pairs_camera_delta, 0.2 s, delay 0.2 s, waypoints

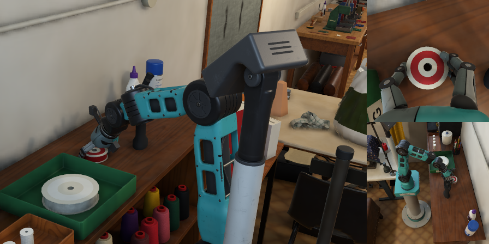R -263 83 1375, -47 48 74, 68 -33 65, 73, tips 0 -45 122, 19 29 122, 0 43 123, -19 40 123. Camera 669, 7 -91 -40

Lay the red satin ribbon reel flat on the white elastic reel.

position x=+1 y=-17 z=-8 grip=-15 thumb thumb_x=+0 thumb_y=+13 thumb_z=+0 index index_x=+0 index_y=-1 index_z=+0 middle middle_x=+0 middle_y=-12 middle_z=-1 ring ring_x=+0 ring_y=-12 ring_z=-1
